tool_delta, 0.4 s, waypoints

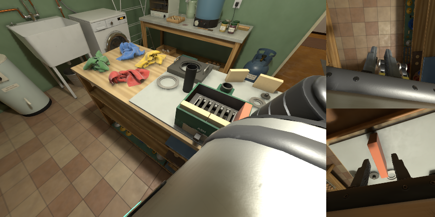R 646 334 323, -9 99 7, -63 0 -77, 46. L -417 184 59, -16 96 21, 78 0 62, 18. Base. Head -38 50. Camera 473, 0 76 64, 100 0 0

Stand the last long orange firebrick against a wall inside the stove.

R502500500500500499500 L500501500500499501500 B500500534
